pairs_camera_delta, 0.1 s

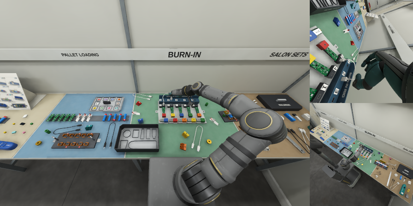R 145 -49 763, 3 24 97, -96 -26 9, 14, tips 14 20 90, 14 58 92, 5 36 62. Base. Head 0 48. Camera 698, 0 -67 -74

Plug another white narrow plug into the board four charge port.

position x=+6 y=+18 z=-23 rotation rx=-11.0 ry=-1.2 rz=+3.1 grip=+1 thumb thumb_x=+0 thumb_y=+0 thumb_z=+0 index index_x=+0 index_y=+0 index_z=+0 middle middle_x=+0 middle_y=+0 middle_z=+0 | base forward=+0 left=+0 turn_left=+0.0
